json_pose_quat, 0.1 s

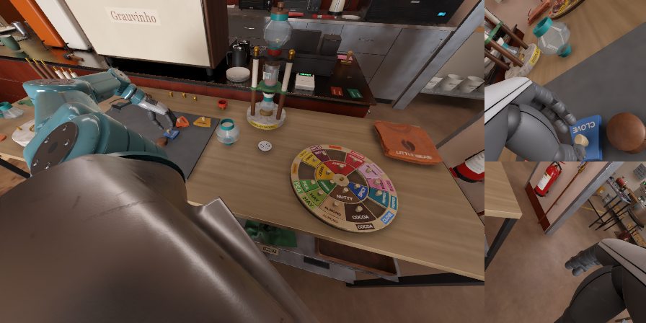R 328 -460 202, 0 0 -100, 94 -34 0, 96, tips 15 -12 123, 21 106 124, 4 106 125. L 199 715 57, 0 0 -100, -85 53 0, 26, tips 16 -26 124, 23 -67 125, 7 -67 125. Base. Head 52 52. Camera 112 59 524, 39 49 -78, 78 -62 0
{"right": {"position": [0.328, -0.460, 0.202], "rotation": [0.001, -0.819, -0.574, 0.001], "gripper": 0.096, "thumb": [0.015, -0.012, 0.123], "index": [0.021, 0.106, 0.124], "middle": [0.004, 0.106, 0.125]}, "left": {"position": [0.199, 0.715, 0.057], "rotation": [0.002, -0.483, 0.876, 0.001], "gripper": 0.026, "thumb": [0.016, -0.026, 0.124], "index": [0.023, -0.067, 0.125], "middle": [0.007, -0.067, 0.125]}, "base": [0.000, 0.000, 0.000], "head": [0.902, 0.901]}

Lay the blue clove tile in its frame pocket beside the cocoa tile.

{"left": {"position": [0.200, 0.715, 0.047], "gripper": 0.009, "thumb": [0.016, -0.035, 0.124], "index": [0.023, -0.060, 0.125], "middle": [0.007, -0.061, 0.125]}}
